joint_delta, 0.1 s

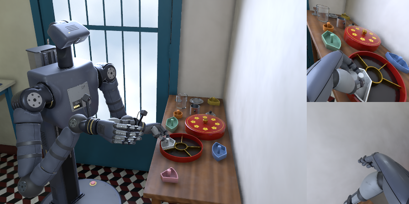R joints 25 26 -21 139 1 -62 105, 535 -114 300, 66 74 -12, 74 -62 25, 96, tips 15 -12 123, 21 106 124, 4 106 125, -13 107 122, -28 104 102. L joints 9 11 -36 124 -51 -109 127, 482 213 47, 80 9 -59, 11 -99 0, 4, tips 15 -34 124, 16 -60 125, 6 -45 63, -10 -43 57, -21 -40 53. Torso joints 593. Camera 1035 -767 786, -49 76 -43, 83 55 1

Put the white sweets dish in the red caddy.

L503498501504499496494502t500503500i499499500m500500500r500500499l501500500
